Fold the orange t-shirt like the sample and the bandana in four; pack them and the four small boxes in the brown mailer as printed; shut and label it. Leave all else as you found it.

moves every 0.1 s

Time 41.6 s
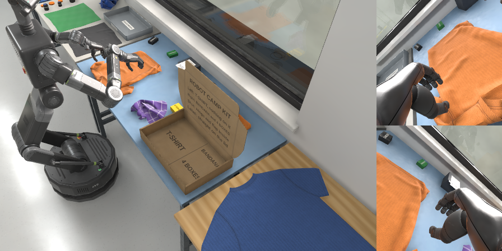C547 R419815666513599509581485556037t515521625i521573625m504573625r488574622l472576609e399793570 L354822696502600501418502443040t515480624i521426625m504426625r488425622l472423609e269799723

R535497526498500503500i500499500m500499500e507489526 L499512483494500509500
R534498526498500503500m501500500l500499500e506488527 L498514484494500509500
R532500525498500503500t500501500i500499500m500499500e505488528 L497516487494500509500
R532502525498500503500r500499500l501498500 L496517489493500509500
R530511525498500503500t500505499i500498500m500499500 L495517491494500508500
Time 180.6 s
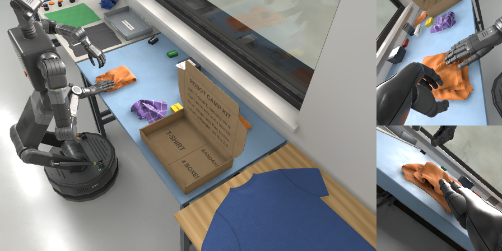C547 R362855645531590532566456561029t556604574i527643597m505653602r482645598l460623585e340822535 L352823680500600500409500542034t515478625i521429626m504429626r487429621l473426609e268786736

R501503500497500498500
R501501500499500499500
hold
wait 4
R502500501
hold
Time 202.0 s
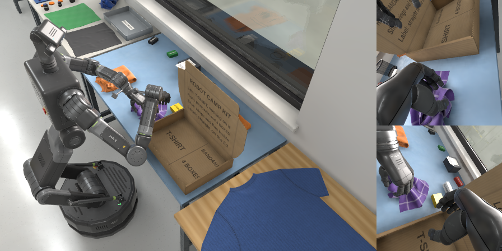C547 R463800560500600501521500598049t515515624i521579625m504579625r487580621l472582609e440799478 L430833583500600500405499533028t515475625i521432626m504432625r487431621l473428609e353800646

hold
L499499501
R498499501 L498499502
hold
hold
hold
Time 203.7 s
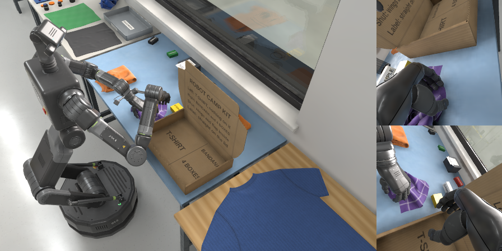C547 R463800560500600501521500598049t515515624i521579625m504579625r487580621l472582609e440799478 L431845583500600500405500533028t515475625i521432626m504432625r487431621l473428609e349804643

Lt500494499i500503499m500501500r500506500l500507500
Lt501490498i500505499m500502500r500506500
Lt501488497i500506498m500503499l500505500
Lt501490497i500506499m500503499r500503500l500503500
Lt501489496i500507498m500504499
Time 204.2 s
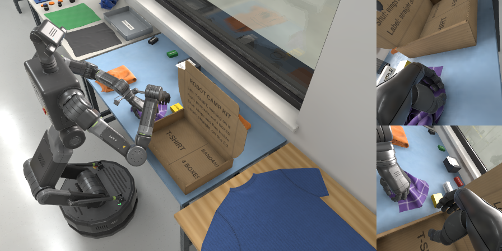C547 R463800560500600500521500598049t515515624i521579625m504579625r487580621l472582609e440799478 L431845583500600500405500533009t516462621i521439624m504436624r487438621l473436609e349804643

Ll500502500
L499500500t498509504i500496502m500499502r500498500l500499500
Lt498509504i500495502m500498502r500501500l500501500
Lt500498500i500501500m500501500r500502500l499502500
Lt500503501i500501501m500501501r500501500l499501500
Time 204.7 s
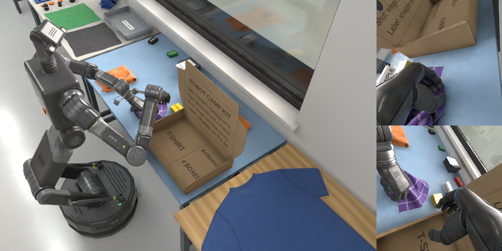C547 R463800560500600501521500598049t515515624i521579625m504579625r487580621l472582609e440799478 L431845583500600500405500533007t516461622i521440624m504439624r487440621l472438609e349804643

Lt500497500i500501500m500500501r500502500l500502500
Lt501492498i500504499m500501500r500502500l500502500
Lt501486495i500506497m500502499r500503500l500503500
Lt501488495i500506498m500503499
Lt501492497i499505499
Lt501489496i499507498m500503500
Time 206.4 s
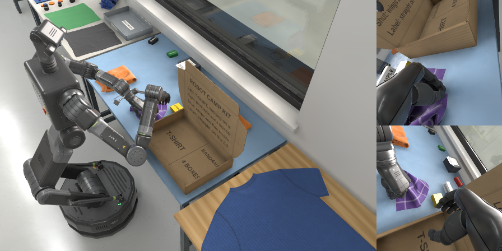C547 R463800560500600501521500598049t515515624i521579625m504579625r487580621l472582609e440799478 L431844583500600500405501533000t514456625i521446627m504449625r487452621l472451610e349804643

Lt501491497i499508497m500502499
Lt503477491i498514495m500507497
Lt505464483i497520491m501509495
Lt506463481i498521490m501509495
Lm501509495
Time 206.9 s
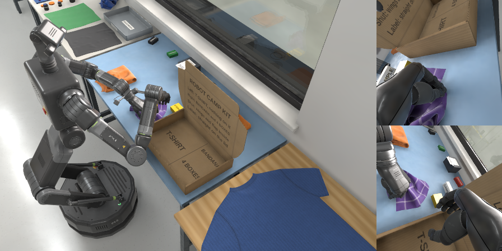C547 R463800560500600501521499598049t515515624i521579625m504579625r487580621l472582609e440799479 L431845583500600500405500533000t514453624i522450626m504452625r487453621l472451610e349804643

hold
hold
hold
Rt500501500i500499500m500499500r500499500l500499500 L498486501t505471485i496519491m501507496r500499500l500499500
Ri500498500m500498500r500498500l500498500 L496473501t503483493i497512495m501504498r500498500
Rt500505500m500499500 L494474502500499499500t502503499i499499499m500496500r500492500l500494500
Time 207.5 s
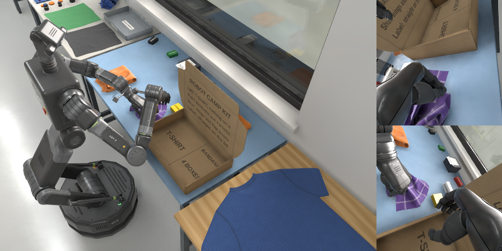C547 R463800560500600500521500598047t515515624i521578625m504578625r488579621l472581609e440799479 L430838583500600500405500533000t513453624i521448626m503451625r487452621l472450610e350803644

R498499501t500501500m500499500r500498500l500498500 L490484505500498500500t502504501i499501500m501499501r500497500l500497500
R495502504500499500500t500503500i500498500m500499500l500499500 L485486509500497500500t502508500i500497499m500494500r500494500l500494500e493493511
R492506508t499500500m500498500r500498500l500498500 L482483513500497500500t501505500i499500499m500497500r500498500l500497500e490491514
R489510513500499499500t500504500i500498500m500499500l500499500 L479481516500496500500t501509500i500492501m500492501r500493500l499492500
R486515516500498499500t500501500m500498500r500498500l500498500 L478480518500495500500t500503500i500498500m501498500r500498500l500498500
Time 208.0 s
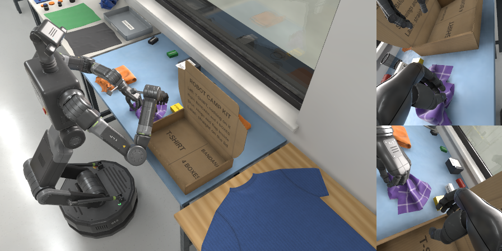C547 R459804564500600501519499598041t515519624i521575625m504576625r488577621l472579609e439801480 L422829589501600500404501526004t515462624i521443626m504444626r487443621l472441610e345799650

R485519517501498500500t500503500i500498500m500499500 L479482520500495500500t500506500i500494500m501493500r500494500l500494500
R485521518501498500500t500501500m500498500r500498500l500498500 L480484522500496501500t500502500i500499499m500498500r500498500l500499500
R486523517501498500500t500503500i500498500m500499500 L480486524500495501500t500507500i500493500m500493500r500493500l500493500
R487524516501498500500t500501500m500498500l500498500 L481487525500494500500t500502500i500498500m500498500r500498500l500498500
R488525514501498499500t500502500i500498500m500499500r500498500 L481488526500495500500t500507500i500493500m500493500r500493500l500493500
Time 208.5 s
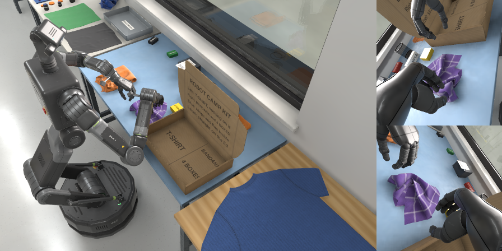C547 R452816573500600502515498599036t515522624i521573625m504574625r488574621l472576609e434807484 L411821602501600500401501517015t515468624i521438626m504438625r487437621l472435610e334795658

R489526512501498499500t500507499i500496500m500498500r500497500l500498500 L481489527500495500500t500502500i500498500m500498500r500498500l500498500
R491527509t500501500i500499500m499500500 L483491527500495500500t500507500i500493500m500493500r500493500l500493500
R493527508t500504499i500497499m500498500r500498500l500498500 L485493524500495501500t500502500i500498500m500498500r500498500l500498500
R494527507t500498500i501500500m500497500 L489495520500496501500t500505500i500495500m500495500r500495500l500495499
R496524505m500498500r500499500l500498500 L493497514500497500500
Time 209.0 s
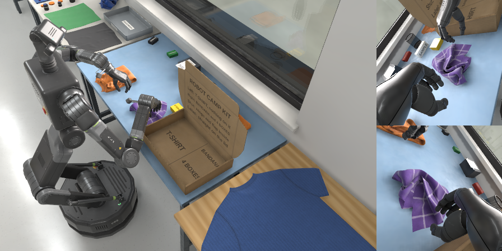C547 R448831578501600502514497599030t515525624i521570625m504571625r488571621l472573609e428813484 L404818614501600500400501508029t515475624i521431626m504431625r487430621l473429609e320789665

R497520503t500501500i500499500m500501500 L496498508i500498500m500498500
R498514502t500507499i500496499m500500499 Ll500499500
Rt500501500i500499500m500499500
Rt500497501i500501501
R500499499i500502501
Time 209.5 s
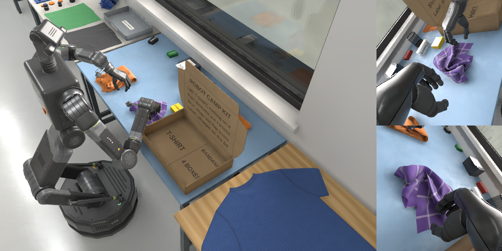C547 R448836579501600503514497599029t515526624i521569626m504570625r488571621l472572609e425814484 L403818616501600500400501508032t515476624i521430626m504430625r487429621l473427609e318788665

hold
R500500500
hold
L501500499
hold
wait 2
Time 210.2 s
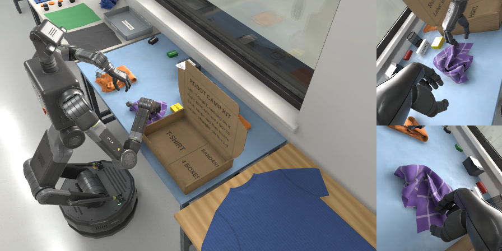C547 R448837579501600503514497599030t515524625i521570626m504570625r488571621l472572609e425814483 L403818615501600500400501508032t515476624i521430626m504430625r487429621l473427609e318788665

R497504500500504500500
R495510500500508500500e485509500
R493513500501510500500
R493512501501509500500
R496510500500505500500
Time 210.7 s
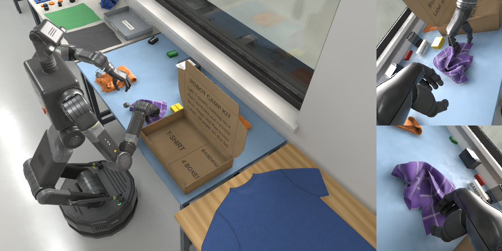C547 R445842579501600503527497596030t515524625i521570626m504570625r488571621l472572609e419818483 L403818615501600500400501508032t515476624i521430626m504430625r487429621l473427609e318788665

R499508500
R500507500
R500506500
hold
R500503499t500502500i500498500m500498501r500498500l500498500
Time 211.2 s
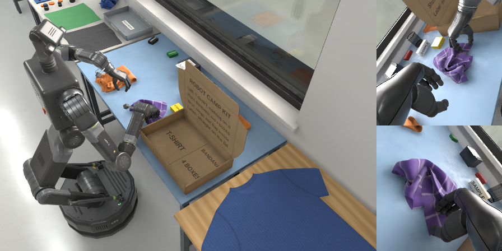C547 R445844579501600503528497596030t515524625i521569626m504570625r488570621l472572609e417819483 L403818615501600500400501508032t515476624i521430626m504430625r487429621l473427609e318788665

Rt500505499i500497499m500499500r500493500l500494500
Rt501509498i500494499m500498499
Rt501510498l501495500
Rt501505499
Rt500501500r500499500
Rt500503499i500498499m500498500r500498500l500499500
Rt500505499i500497499
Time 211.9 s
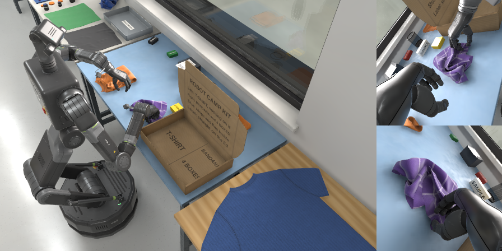C547 R445845579501600503528497596016t516534622i521563624m504567624r488563621l473565609e417819483 L403818615501600500400501508032t515476624i521430626m504430625r487429621l473427609e318788665

Rt501511497i499494498m500496499l500499500
Rt501514496i499492498m500496499
Rt502518492i499489496m500494498r500499500l500498500
Rt501513494i500491497m500495499r500498500l500498500
Rt502514494i500489497m500495499r500497500l500497500
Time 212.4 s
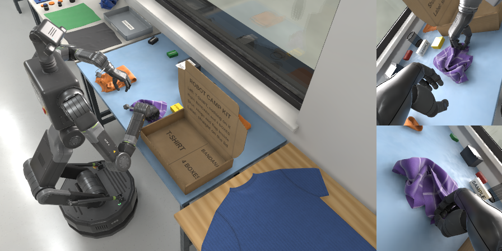C547 R445845579501600503528497596000t516548618i520558623m504560623r488561621l472563609e417819483 L403818615501600500400501508032t515476624i521430626m504430625r487429621l473427609e318788665

Rt502511496
Rt503514493i499487495m500496499r500497500l500497500
Rt502514494i499486495m500496500r500497500l500497500
Rt503516492i499485494r500497500l500497500
Ri500484494m500497500r500497500
Rt503517491i499483494m501496499r500497500l500497500
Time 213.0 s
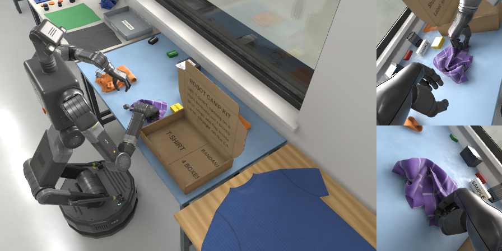C547 R445845579501600503528497596000t516549619i522557624m504554623r488555621l472557609e417819483 L403818615501600500400501508032t515476624i521430626m504430625r487429621l473427609e318788665

Rt503518491
Ri499485494m500496499r500498500l500498500
Rl500498500
Rt500487506i500501501m500502502r500499500l500498500
Rt500490506i498498501m500499502r500496500l500495500
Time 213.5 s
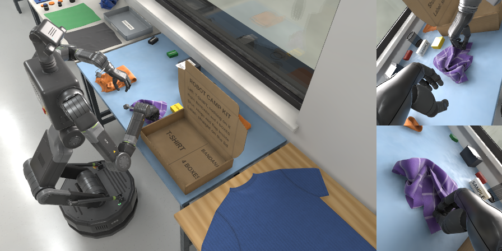C547 R445845579501600503527497596000t514550620i522554625m504555624r488552621l472554609e417819483 L403818615501600500400501508032t515476624i521430626m504430625r487429621l473427609e318788665

Rm500498502r500496500l500495500
Rt501496503i500495500m500496500r500495500
Rt502498502i500494499m500495500
Rt502500502i500494499m500494500
Ri499494498m500494500
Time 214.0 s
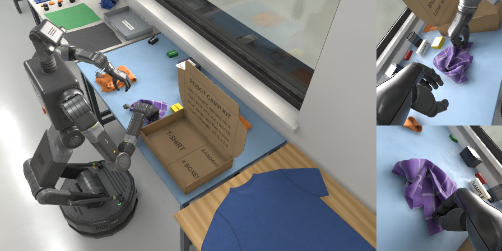C547 R445844579501600504527496596000t514545625i522552626m503550626r488547621l472549609e417819483 L403818615501600500400501508032t515476624i521430626m504430625r487429621l473427609e318788665

Rt502504498i499492497m501497498
Rt503521492i498485494m501492496
Rt505530486i497481492m501490495
R500497500t504524489i496487494m501493496r500502500l500501500
R500490500t503511495i496494497m501496498r500501500
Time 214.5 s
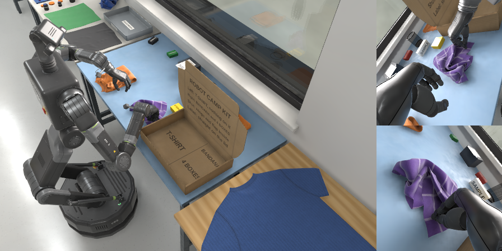C547 R445844579501600503527497596000t514549623i524547624m503548625r488548621l472549609e417819483 L403818615501600500400501508032t515476624i521430626m504430625r487429621l473427609e318788665

R500488500t502494500i498503500m501503499r500506500l500505500
R500493500t501486501i498511501m501510500r500507500l500511500
Rt502485501i500511501m501507499r500507500l500509500
Rt502486503i500510501m501508501r500508500l500506500
Rt502491502i499505501l501503500
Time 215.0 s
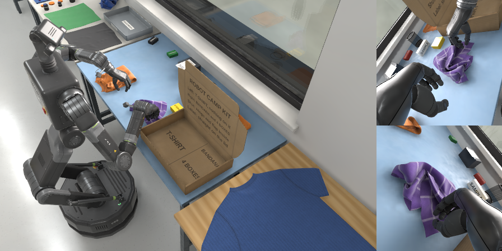C547 R445841579501600503528497596007t515536624i522558625m504558625r488558621l472560609e418818483 L403818615501600500400501508032t515476624i521430626m504430625r487429621l473427609e318788665

Ri499501500
R501499501t500496500i500503500m500504500r500504500l500504500
Rt500497500i500503500m500503500
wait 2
Rt500497500i500503500m500503500r500503500l500503500
R500499500
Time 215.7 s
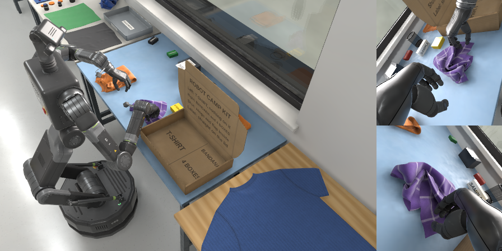C547 R445841579501600503527497596016t515531624i521562626m504562625r488563621l472565609e419818484 L403818615501600500400501508032t515476624i521430626m504430625r487429621l473427609e318788665

hold
hold
Rt500497500i500503500m500503500r500502500l500503500
R501499501
Ri500502500m500502500
hold
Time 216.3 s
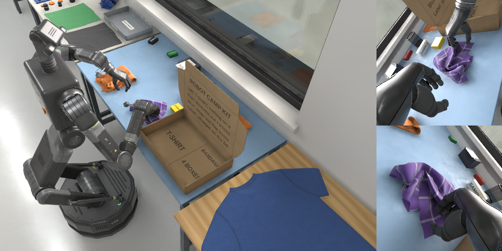C547 R446841580501600503528497596025t514527624i521567626m504567625r488567621l472570609e419818484 L403818615501600500400501508032t515476624i521430626m504430625r487429621l473427609e318788665

Rt501497500i500502500m500503500r500503500l500503500
hold
R500499500i500502500m500502500
hold
Rt500497500i500503500m500502500r500503500l501503500
hold
R500499501m500502500l500502500
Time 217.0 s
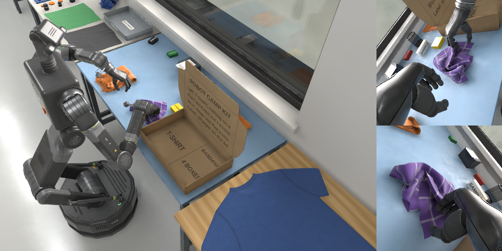C547 R446841580501600503528497596034t515522624i521571626m504571625r488572621l473575609e419818484 L403818615501600500400501508032t515476624i521430626m504430625r487429621l473427609e318788665

hold
Rt500497500i500503500m500503500r500503500l500502500
R501500500
Rl500502500
hold
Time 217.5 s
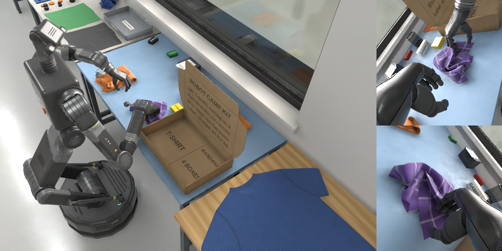C547 R446841580501600503527497596040t515519624i521575626m504575625r487576621l472577609e419818485 L403818615501600500400501508032t515476624i521430626m504430625r487429621l473427609e318788665

R500499500t500497500i500503500m500503500r500502500l500503500
hold
Rr500502500
hold
R500502500
R500507500
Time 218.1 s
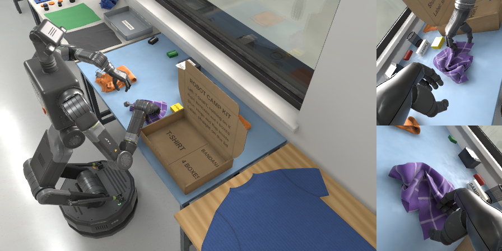C547 R446842580501600503527497596046t515516624i521577626m504577626r487578621l472580609e419818485 L403818615501600500400501508032t515476624i521430626m504430625r487429621l473427609e318788665

R500510500
R500510500
R500506500500501500500
R500504499
Rt501502501i500499500m500499500r500497500l500497500
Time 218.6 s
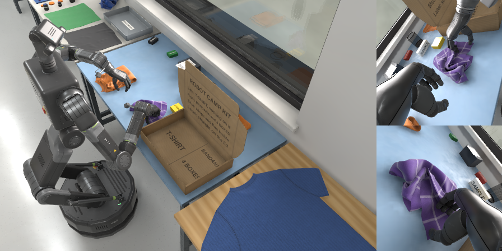C547 R446844581501600503528497596046t514516624i521577626m504577626r487578621l472579609e418819485 L403818615501600500400501508032t515476624i521430626m504430625r487429621l473427609e318788665

Rt501506500i500496500m500498500r500494500l500494500
Rt501511499i500494499m500497499
Rt501512498i500494499m500496499r500496500l500496500
Rt501510498i500495499m500496499r500497500l500497500
Rt501504500m500497500r500497500l500497500
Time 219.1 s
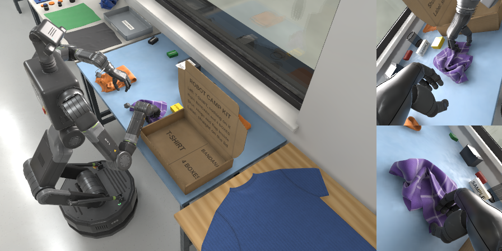C547 R446845580501600503528497596028t515528622i521570625m504572624r487570621l472572609e418819485 L403818615501600500400501508032t515476624i521430626m504430625r487429621l473427609e318788665

Rt500500501i500499500r500496500l500497500
Rt500498501l500497500
Rr500499500l500499500
Rt500496501i500501500r500502500l500502500
Rt500495502i500501501r500504500l500504500
Rt500496502r500502500l500502500
Rt500500501r500497500l500497500
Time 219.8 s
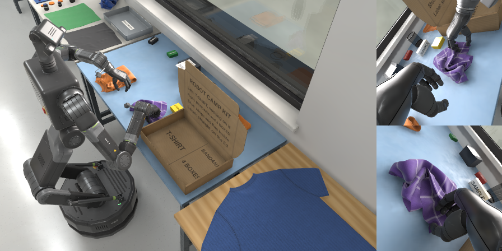C547 R446844581501600503528497596028t515527624i521571626m504571625r487570621l472572609e418819485 L403818615501600500400501508032t515476624i521430626m504430625r487429621l473427609e318788665

Rt501507499i500495499m500497500r500495500l500495500
Rt501514496i500491498m500495499
Rt501515496i500491498m500495499r500498500
Rt501513496i499492498m500495499r500498500l500498500
Rt501506498i499496499r500497500l500497500
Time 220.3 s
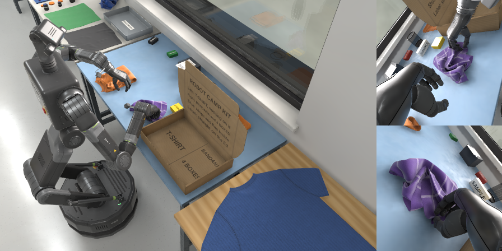C547 R446845581501600503528497596003t516544619i521560623m504565623r487565621l472567609e418819485 L403818615501600500400501508032t515476624i521430626m504430625r487429621l473427609e318788665

Rt500500501i500499500r500497500l500497500
Rt499495503i500502501m500499501r500497500l501497500
Rt499493503i500503501m500500501
Rt499493502r500498500l500498500
Rt499494502i500502501m500500501r500498500l500498500
Rt500494502
Ri500501501
hold
Rt500495501
Rt499494501i501501500r500502500l500502500
Rt499496501r500501500l500501500
Rt500501500i500499500m500499500r500499500l500499500
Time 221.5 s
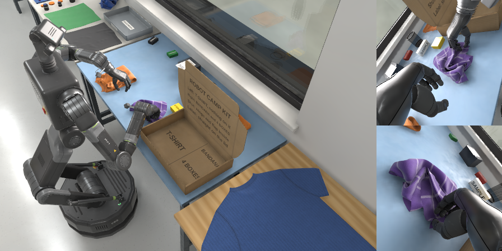C547 R446845581501600503528497596011t515536623i521563625m504563625r487561621l472563609e418819484 L403818615501600500400501508032t515476624i521430626m504430625r487429621l473427609e318788665

Rt501506499i500496499
Rt501509497i500494498m500497499
Rt501514495i500492498m500496499
Rt501513495i499493498m500496499
Rt501512495i499494498m500496499r500499500l500499500
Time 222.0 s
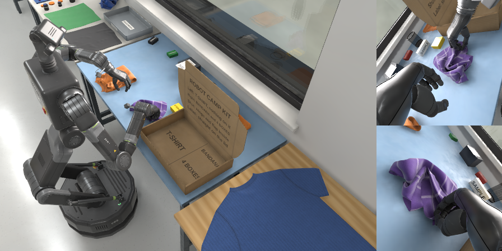C547 R446845581501600503528497596000t516548619i521556623m504559623r488559621l472561609e417819484 L403818615501600500400501508032t515476624i521430626m504430625r487429621l473427609e318788665

Rt502514494i499491497m500496499r500498500l500498500
Rt503515493i500490496m500496499
Rt503516492i500488496m500496499r500498500l500498500
Ri499487495m500496499r500498500l500498500
Rt504516492i499486495m501495499r500498500l500498500
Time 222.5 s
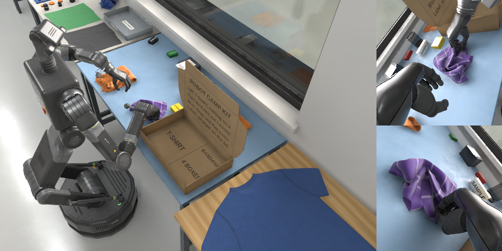C547 R446845581501600503528497596000t515551619i521557624m504555623r488556621l472558609e417819484 L403818615501600500400501508032t515476624i521430626m504430625r487429621l473427609e318788665

Rt504516491m501495498r500498500l500498500
Rt504516491i499485494r500498500l500498500
Rt504516491m500496498
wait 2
R501497499
R500491499
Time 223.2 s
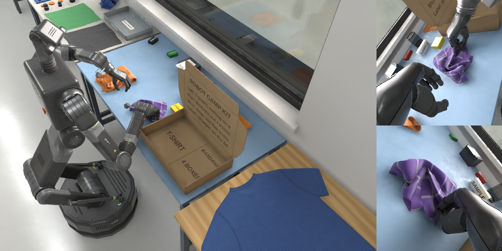C547 R446844580501600503528497596000t515552618i521557624m504554623r488554621l472556609e418819484 L403818615501600500400501508032t515476624i521430626m504430625r487429621l473427609e318788665

R500484499i499484494r500499500
R499479498l500499500
R498475497t504516491
R498473496501499500500t500488506i499500501m500502503r500498500l500497500
R498472494502499500500t500491506i499497501m500499503l500496500
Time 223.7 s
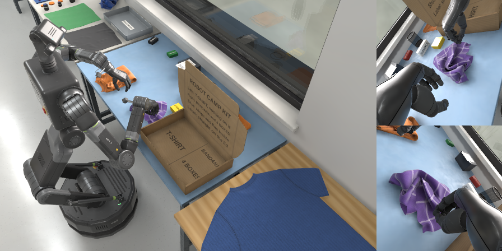C547 R445832579501600504528496596000t515549621i522557626m504554625r488552621l472553609e421817485 L403818615501600500400501508032t515476624i521430626m504430625r487429621l473427609e318788665

R498473491502500500500i499496500m500498502l501499500
R498474489502500499500t500497501i499495499m500499500
R498477489502500499500t502514494i499490496m500495497
R498486494t503520491i499488495m500494497
Rt502511496i499493497m500497498
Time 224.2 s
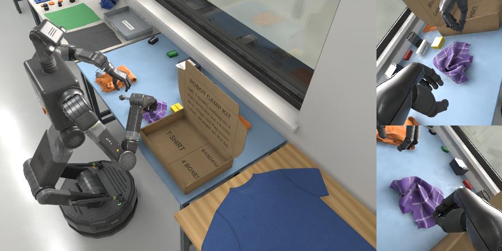C547 R444821575502600507528492596000t514547623i522553625m504551625r488551621l473553609e424814482 L403818615501600500400501508032t515476624i521430626m504430625r487429621l473427609e318788665

R500500500t501501500i499497499m500499500
Rt501500500i499498499
R500499500
R499499501500502500500t501500500i500498500m501500500r500501500l500501500
R498501501500503500500t501497500i501500500m500502500r500503500l500502500
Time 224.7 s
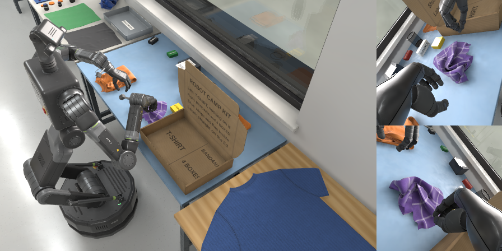C547 R444822575502600507530493595000t514544624i521554626m504552625r488552621l473554609e424814483 L403818615501600500400501508032t515476624i521430626m504430625r487429621l473427609e318788665

R498503502499505500500t500492501i500504500m500506500r500507500l500505500
R498504502499508501500t500495501i500501500m500502500r500503500l500503500
R497505503499509501500t500492501i499506500m500506500r500506500l500506500
R496507503498509501500t501498500i500501500m500502500r500502500l500503500
R497508503498510501500t501493500i500507500m500507500r500507500l500506500
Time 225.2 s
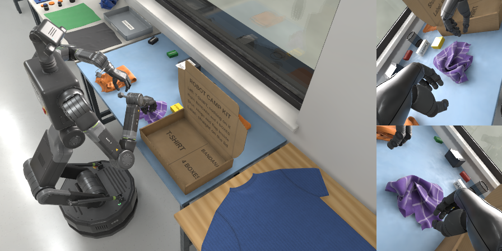C547 R442825576501600504543496590007t515535625i521558626m504558625r488559621l473560609e421817486 L403818615501600500400501508032t515476624i521430626m504430625r487429621l473427609e318788665

R497509503498510501500t500499500i500501500m500501500r500501500l500502500
R497510503498510501500t500494500i500506500m500506500r500506500l500506500
R498510503498510500500t500499500i500501500m500501500r500501500l500502500
R498510503498510500500t500493500i500506500m500507500r500507500l500507500
R498511503499510501500t500499500i500501500m500501500r500501500l500501500
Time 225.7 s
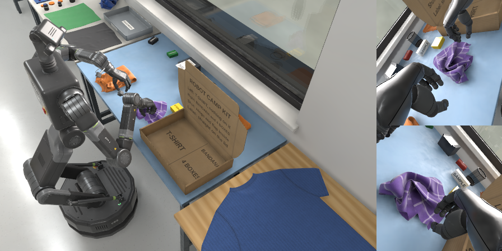C547 R441830578500600501560499580021t515529625i521565626m504565625r487566621l473567610e416821490 L403818615501600500400501508032t515476624i521430626m504430625r487429621l473427609e318788665

R498512503499510501500t500494500i500506500m500506500r500506500l500506500
R498512503499510500500t500499500i500501500m500501500r500501500l500501500
R499512503500510500500t500494500i500506500m500506500r500506500l500506500
R499511503500509500500t500499500i500501500m500501500r500501500l500501500
R500510502500507500500t500494500i500506500m500506500r500506500l500506500
